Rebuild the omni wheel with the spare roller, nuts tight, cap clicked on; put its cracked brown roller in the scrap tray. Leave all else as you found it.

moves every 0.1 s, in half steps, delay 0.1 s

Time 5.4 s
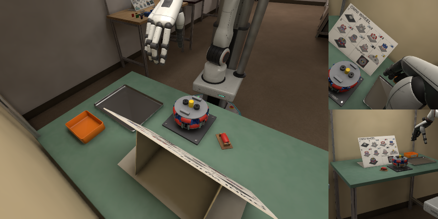C545 R501573405500600500448500415137t521485675i530648677m506649678r482650673l460647646e587536504

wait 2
Ri501500500m501500500r500485502l500497502
Ri503500500m502500500r501441491l502469509
Rm503500500r502417458l509424494
Ri502501500r503433425l510416454
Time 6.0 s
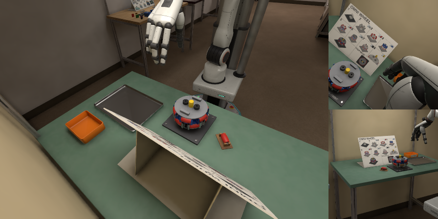C545 R501573405500600500448500415137t521485675i533648677m508649678r483585658l464605654e587536504

Rr502472437l506449436
Rr501496469l501488453
R500500500r501500493l500502480
Ri501499500r500500497l501502492
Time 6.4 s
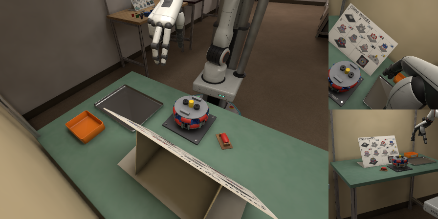C545 R501573405500600500448500415137t521484675i533648677m509649678r486557596l469554588e587536504

R506500488t500506502i501494501m500494500
R514498470500502500500t500511501i500490500m500488500
R527500444500506500500t500511501i500494499m500488500
R535502423500506500500t500511500i500496498m500488500
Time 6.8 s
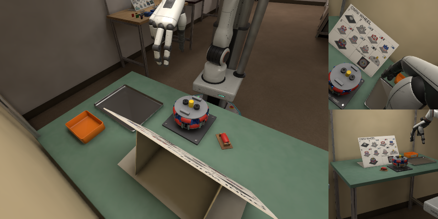C545 R504574398500600500446500416121t522495677i533635679m509638678r486557594l470556585e585536503

R541510411500506500500t500511500i500493499m500488500
R543520409500506500500t500512500i500489500m500488500
R541534413498506500500t500511500i500489500m500488500
R537550421496506502500t500511500i500488500m500488500
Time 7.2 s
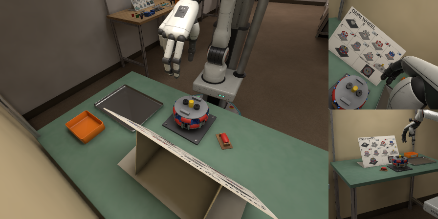C545 R513578378500600501442501418093t522509677i533624678m509622678r486557594l470556585e578536496

R531570436498508500500t500510500i500489500m500488500
R521582456498506500500t500509500i500489500m500488500
R512578476496504500500t500509500i500488500m500488500
R506564490496504500500t500509500i500488500m500488500
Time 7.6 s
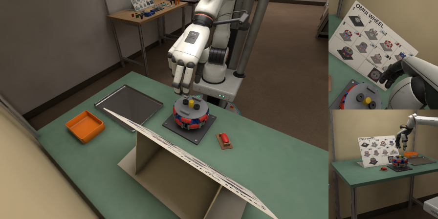C545 R518594367500600501439501421065t522521677i533609678m509606678r486557594l470556585e576536491

R502538500498504500500t500510500i500488500m500489500
R498516504t500510500i500494500m500495500
Rt500510500i500494500m500497500
Rt500505499i500495499m500496499r500500499
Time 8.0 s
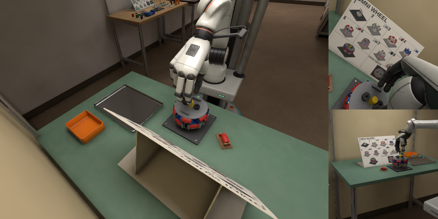C545 R518600367500600500437500422042t522534677i533598678m509597678r486557594l470556585e577536491

Rt501518495i499487497m500489496r500501497l500501497
Rt500502500i500499500m500499500r500500501l501500500
Rt500510498i500497499m500497499r500500499l500500499
Rt499493502i501506501m500506502r500500502l500499502
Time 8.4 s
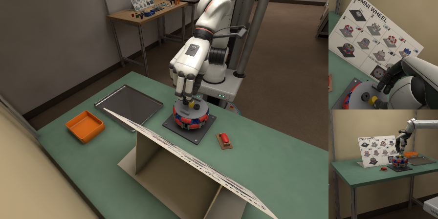C545 R518600367500600500437500422027t522543675i533591677m509591677r486557593l470556584e577536491

hold
hold
Ri500501501
hold
R500500504498500502500t500501500i500499500m500499500
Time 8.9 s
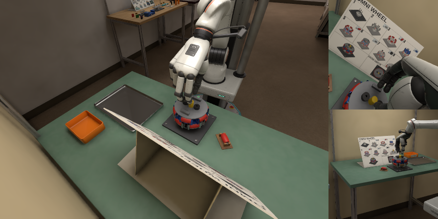C545 R518600367500600500437500422036t521538676i534595678m509595678r486557594l469555585e577536491

R506512508492500506500t501504500r500500499l501500499
R512524510488500510500t501500500m500501500r501500500l501500500
R512530508488498508500t500499500m501500500r500500501
R508528504492498504500r500500501
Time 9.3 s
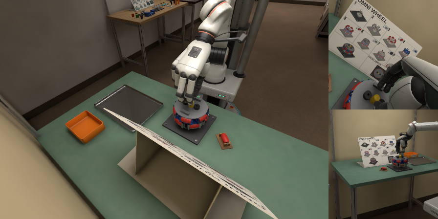C545 R519603368495600494438492422034t522540676i534594678m509595678r486557594l470555585e578536495

R502526502496500502500m500499500
R500522502
R500514502
hold
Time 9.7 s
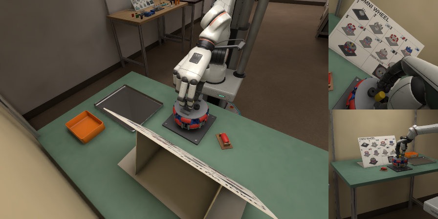C545 R520609368494599491438489422035t521539676i534594678m509594678r486557594l470555585e579536498

hold
Rt500502500i500497500m500497500
Rt500508500i500492500m500492500
Rt500511500i500489500m500488500
Rt500510500i500490500m500490500
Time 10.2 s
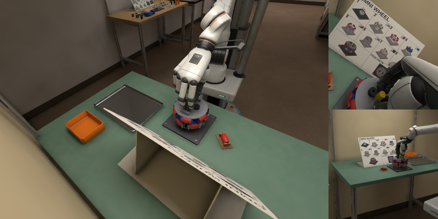C545 R520609368494599492438489422020t522546676i534586678m509586678r486557594l470555585e579536498

Rt500503500i500495500m500495500
Rt500498500i500499499m500499499
R500500502t501513495i498493497m499492496r500501497l500501498
Rt503527490i497486495m499486493r500500496l501500496
R500496502t504536485i496481493m499481491r500500496l501501496
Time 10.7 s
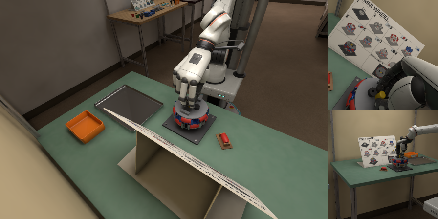C545 R520609368494599492438489422011t522550676i533582677m509582678r486557592l470556584e579536498

R500490502t503534486i497483494r500500496l501501496
R500484502t502527490i498488496m499486494r500500496l501501496
R500480502t502527489i498487495m498485493r500500496
R500484502t501522492i498490496m499488494r500501496l500501497
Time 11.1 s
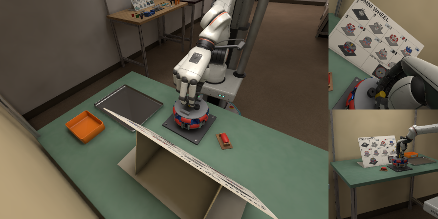C545 R520607368494599491438489422008t522552675i533580677m509582677r486557588l470557579e579536498

R500484500t501519493i498491497m499489495r499501496l500501497
R500482500t501518494i498492497m500490495r499501496l500501497
R500478502t501517494i499493497r499501497l500501497
R500476502t501516495m500491496r500502497
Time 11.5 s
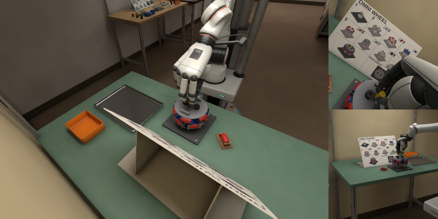C545 R520604368494599492438489422009t522551675i533580677m508582677r486558583l470558575e580536498

R500482502l500501498
Rt501517494r500502499
Rr499502499
hold
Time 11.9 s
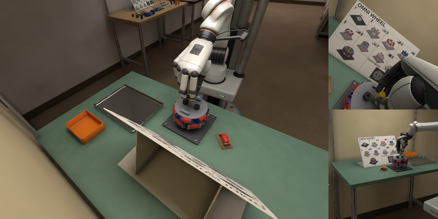C545 R520601368494599492438489422009t522551676i534580677m509582677r486560580l469559572e580536498

R494500502
R476500504t500515495i498494498
R454500505t500513496i498495499m500492497
R430500505500502500500
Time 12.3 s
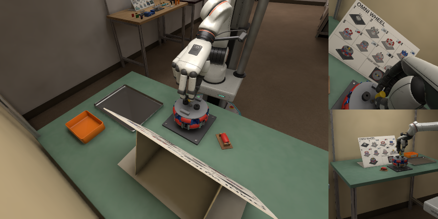C545 R516601368494599492438490422009t522551676i533580677m509582677r485561579l469559572e579536497

R414500507t500514495i499494498
R406500509t500516495m499491496
R402500510t500517494i499493497m499490495
R402502508500502502500
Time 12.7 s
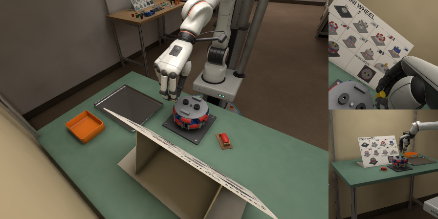C545 R500601369494600492438490423009t522551676i533580677m509582678r485561579l469559572e576536491

R400508508
R404514508498504502500m500491496
R406522509
R410534507
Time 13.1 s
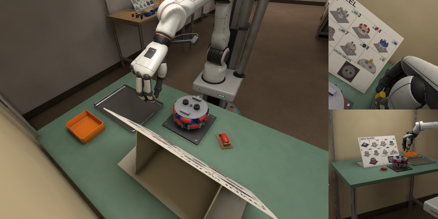C545 R479603370494600492436490423009t521551676i534580677m509582677r485561579l469559572e567537483

R416550507
R432564507
R444576507498502502500
R464580505t500516495i499494498
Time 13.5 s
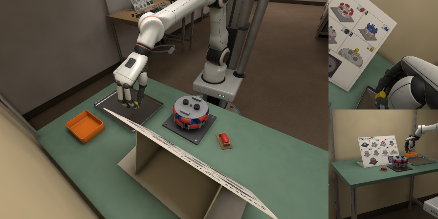C545 R460614372494600492436490424009t521551676i534580677m509582677r485561579l469559572e557541476

R482576502500502502500
R494558502
R500540502
R502524502498502502500
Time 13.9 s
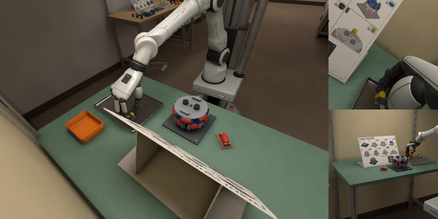C545 R455630372494600493435491424009t521551676i534580677m509582677r485561579l469559572e551543472

R502516500t500510497i499498499m499493497
R502506500
R502502502i499497499
Rt500512496i499496499
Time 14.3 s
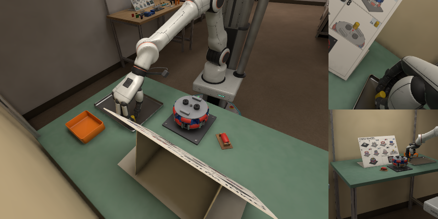C545 R454633372493599492435489425009t521551676i534581677m508582677r485561579l469559572e551544472

Rt500514495i499495498m500492496
Rt500510497i499496499m500494498
Rt500503499i500499499m500498499
Rt500499500i500501500m500501500
Rt500498500i500502500m500501500
Rt500498500i500502500m500502500
Rt500498500i500503500m500502500
Rt500494500i500507500m500508500r500499502l500499502
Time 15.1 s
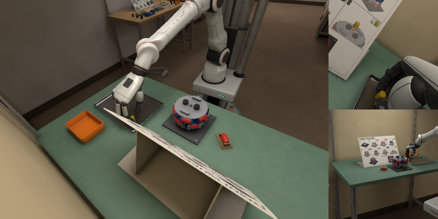C545 R454634372493599492435489425014t521548676i534583677m508584678r485561579l469559572e551544472

Rt500492501i500509501m500509500r500498506l501498505
Ri500507501r500499505l502496506
Rt500496501r500498509l501498507
Ri500502500
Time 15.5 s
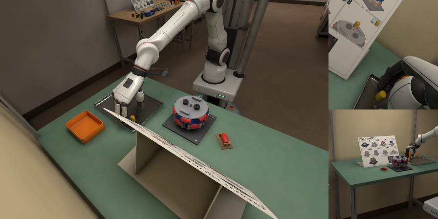C545 R454634372493599492435490425031t521541676i534592678m508593678r486559585l470556578e551544472

Rt500498500r500499506l500500505
R500494502
R500476502t500498500r500500502
R502454502500502500500t500499500l501500501
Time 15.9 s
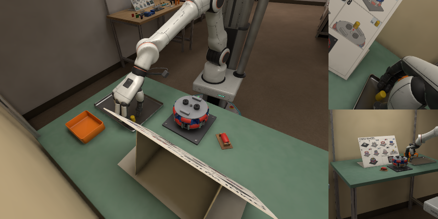C545 R454633372494599492435490425034t521539677i534594678m508594678r486557593l469556584e551543472

R506432500500516500500t500501500
R512424498502528498500
R522422498502534496500
R532426499502534496500
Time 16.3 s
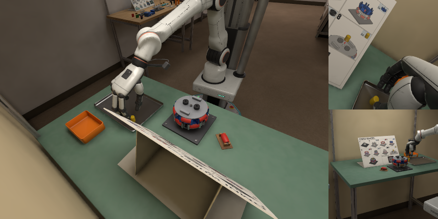C545 R456619372494600493425491435033t521540677i534594678m508594678r486557593l470555584e556541474

R544434497504534498500
R556444497504534498500
R568456495504534498500i500499500m501499500
R574468495502534498500
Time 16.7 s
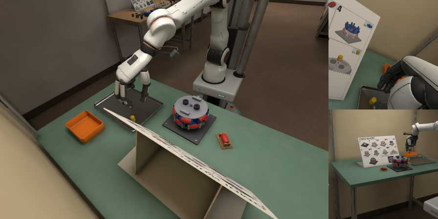C545 R466606371495600495410493457033t521540677i534594678m508594678r486557593l470555584e563540475

R578480495502534496500
R580490497504534496500
R580496495504534496500
R582498495504534494500
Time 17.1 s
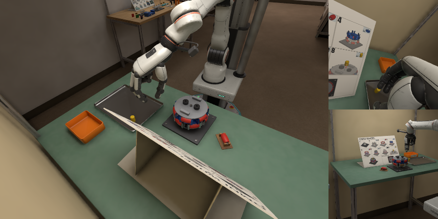C545 R483602371495600497402495481032t521540677i534593678m509593678r486557593l470555584e568539475

R582498495504534494500
R580500495504534494500
R580500493504534494500
R576502495504532494500
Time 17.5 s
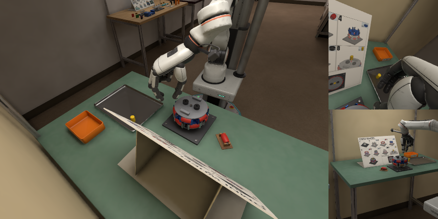C545 R500602369497600498400497508032t521540677i534593678m509593678r486557593l470555584e570540471

R560504497504524494500
R542512499502516494500
R522522500502508496500
R508526500
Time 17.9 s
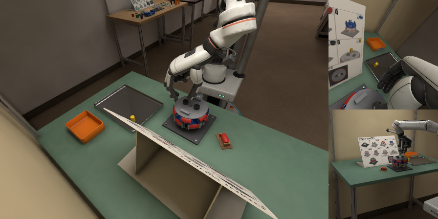C545 R512603369499600499403499524032t521540677i534593678m509593678r486557593l470555584e571541467

R500516502
R500504502
hold
hold
